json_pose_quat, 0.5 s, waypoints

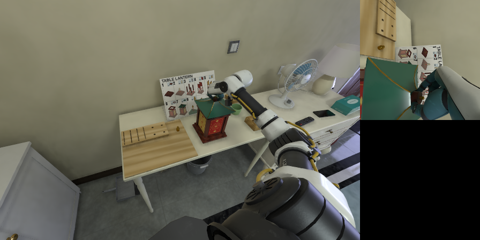R 509 -598 276, 25 -44 -87, 87 50 0, 12, tips 16 27 124, 15 63 125, 7 45 63, -10 43 56, -21 41 52. Base. Head -34 43. Camera 60 -54 752, 60 -41 -69, -57 -82 0
{"arm": {"position": [0.509, -0.598, 0.276], "rotation": [0.223, 0.483, 0.836, -0.132], "gripper": 0.012, "thumb": [0.016, 0.027, 0.124], "index": [0.015, 0.063, 0.125], "middle": [0.007, 0.045, 0.063], "ring": [-0.010, 0.043, 0.056], "little": [-0.021, 0.041, 0.052]}, "base": [0.000, 0.000, 0.000], "head": [-0.602, 0.754]}

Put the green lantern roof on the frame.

{"arm": {"position": [0.511, -0.599, 0.269], "rotation": [0.216, 0.477, 0.843, -0.125], "gripper": 0.000, "thumb": [0.016, 0.041, 0.121], "index": [0.017, 0.050, 0.121], "ring": [-0.011, 0.043, 0.056], "little": [-0.021, 0.040, 0.052]}}
